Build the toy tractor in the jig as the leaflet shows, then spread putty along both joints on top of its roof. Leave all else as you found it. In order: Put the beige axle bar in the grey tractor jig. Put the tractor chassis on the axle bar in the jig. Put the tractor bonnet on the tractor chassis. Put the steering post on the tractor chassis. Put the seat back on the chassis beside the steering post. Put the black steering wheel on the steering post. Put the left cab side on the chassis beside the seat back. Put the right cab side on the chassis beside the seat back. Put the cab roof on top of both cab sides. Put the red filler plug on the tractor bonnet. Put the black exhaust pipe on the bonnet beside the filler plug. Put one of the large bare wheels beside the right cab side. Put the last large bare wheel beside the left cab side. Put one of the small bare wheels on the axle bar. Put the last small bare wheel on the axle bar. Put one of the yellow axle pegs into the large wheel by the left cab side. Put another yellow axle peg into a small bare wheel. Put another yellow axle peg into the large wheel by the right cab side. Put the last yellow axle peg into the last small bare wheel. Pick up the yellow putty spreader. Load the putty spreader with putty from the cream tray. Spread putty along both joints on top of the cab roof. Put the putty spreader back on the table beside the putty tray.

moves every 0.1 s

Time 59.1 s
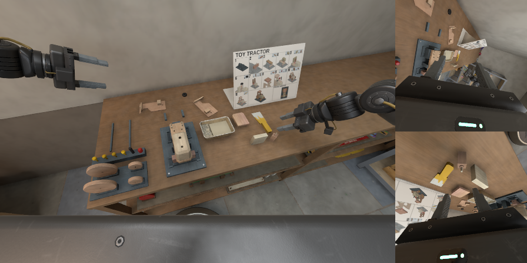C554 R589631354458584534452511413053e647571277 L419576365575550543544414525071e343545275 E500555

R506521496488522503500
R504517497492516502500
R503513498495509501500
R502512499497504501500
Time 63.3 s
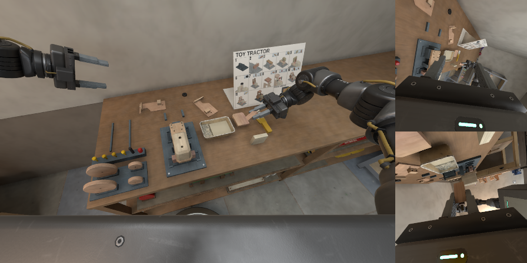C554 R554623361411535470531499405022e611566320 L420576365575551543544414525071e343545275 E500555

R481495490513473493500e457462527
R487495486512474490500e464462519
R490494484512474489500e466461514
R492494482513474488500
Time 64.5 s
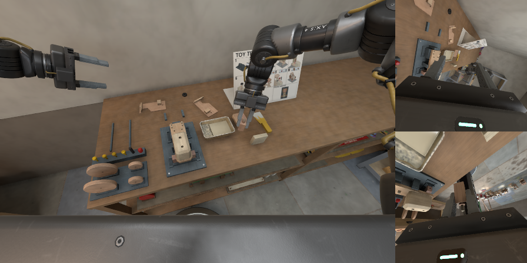C554 R540617340485586451596501473022e587526329 L420576365575550543544414525071e343545275 E500555

hold
hold
R500500500
hold
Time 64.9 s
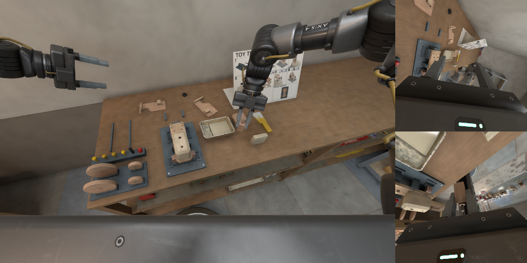C554 R539617340486587452596501473022e587526329 L419576365575551543544414525071e343545275 E500555

B500500504
B500500514
B500500529
R498500500 L498500499 B500500544
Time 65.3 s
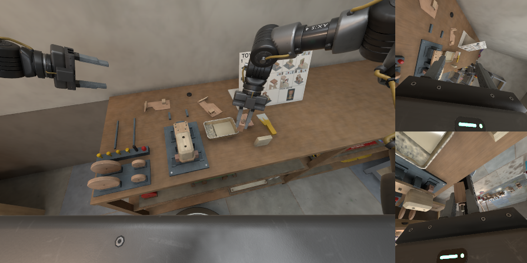C554 R539617340485587452596501473022e586526329 L419576365575551543544414525071e342545275 E500555

B500500557
L497500498 B500500567
L498500499 B500500574
L499499499 B500500577
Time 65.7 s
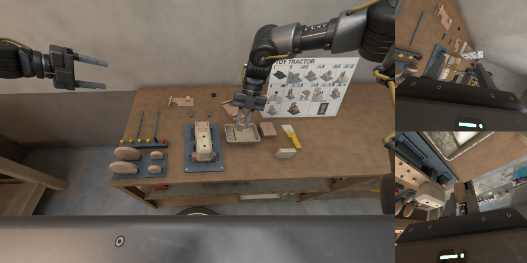C554 R539617340486587452596501473022e589526326 L419576364575551543544414525071e344545279 E500555

R500499500500499500500 B500500576
B500500572
R500500500 B500500567
B500500558
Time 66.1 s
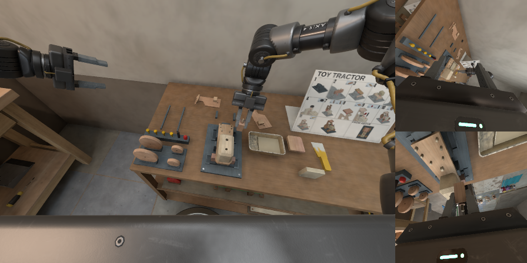C554 R539617340486587452597501474022e588526327 L419576364575550543544414525071e344545278 E500555

B500500544
R502500499 L503500500 B500500530
B500500515
R503500500500501500500 L504500501
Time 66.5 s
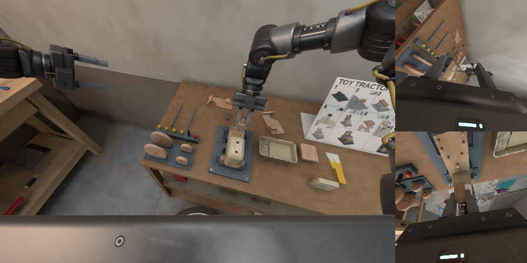C554 R539617340486587452597501474022e586526329 L419576364575550543544414525071e343545275 E500555

hold
R501500500
hold
hold
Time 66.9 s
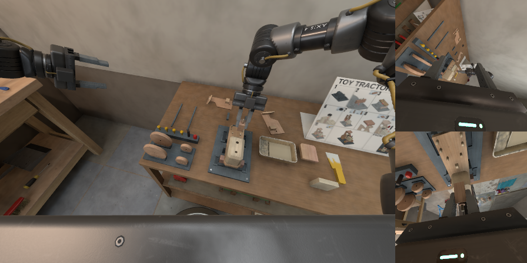C554 R539617340486587452596501474022e586526329 L420576365575551543544414525071e343545275 E500555

hold
hold
R501506500
R501512500
